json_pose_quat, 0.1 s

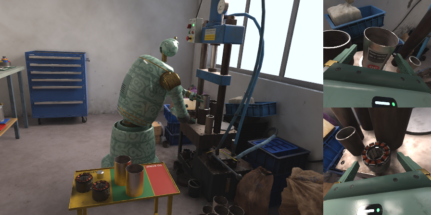R 571 133 494, 84 20 -50, 24 -97 1, 110. L 675 117 675, 78 -56 -27, -58 -81 0, 110. Base. Camera -397 -1532 1141, 36 89 -28, 93 -36 5
{"right": {"position": [0.571, 0.133, 0.494], "rotation": [0.057, -0.859, -0.105, -0.498], "gripper": 0.110}, "left": {"position": [0.675, 0.117, 0.675], "rotation": [0.186, 0.759, -0.245, 0.574], "gripper": 0.110}, "base": [0.000, 0.000, 0.000]}

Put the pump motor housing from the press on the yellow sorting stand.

{"right": {"position": [0.596, 0.141, 0.479], "rotation": [0.061, -0.860, -0.108, -0.495], "gripper": 0.106}, "left": {"position": [0.697, 0.099, 0.666], "rotation": [0.185, 0.759, -0.245, 0.574]}}
